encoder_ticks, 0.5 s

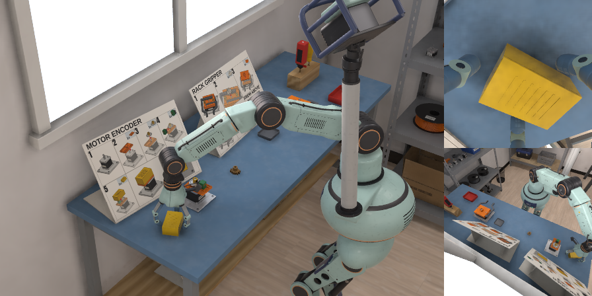R joints -50 58 56 -7 60 -62, 416 509 27, 1 0 -100, -42 91 0, 85, tips 0 -50 147, 44 25 147, -44 25 147. Torso joints 283. Base. Camera -603 1759 1479, 45 -68 -58, -83 -56 1
1483,2711,2689,1968,2735,1344,85,0,-50,147,44,25,147,-44,25,147,283,0,0,2048

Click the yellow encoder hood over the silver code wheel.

1483,2713,2689,1968,2733,1344,60,0,-37,139,33,19,139,-33,18,139,283,0,0,2048
